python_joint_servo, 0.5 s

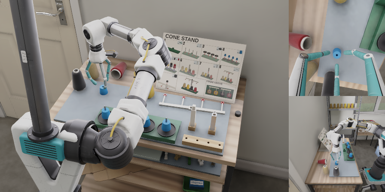R joints 117 10 -109 70 -70 81 75, 631 73 73, 0 0 -100, -94 34 -1, 53, tips 0 -33 200, 29 17 199, -28 16 199. Torso joints 195. Base. Camera -488 -485 1103, 70 22 -68, 26 -96 -4
arm.servo_j([2.050, 0.169, -1.903, 1.214, -1.226, 1.405, 1.314])
arm.gripper.move(0.053)
arm.move_thumb(0.000, -0.033, 0.200)
arm.move_index(0.029, 0.017, 0.199)
arm.move_middle(-0.028, 0.016, 0.199)
torso.move(0.195)
base.move(0.000, 0.000, 0.000)

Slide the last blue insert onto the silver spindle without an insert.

arm.servo_j([2.012, 0.166, -1.920, 1.220, -1.252, 1.366, 1.325])
arm.gripper.move(0.040)
arm.move_thumb(0.000, -0.025, 0.199)
arm.move_index(0.022, 0.013, 0.199)
arm.move_middle(-0.022, 0.013, 0.199)
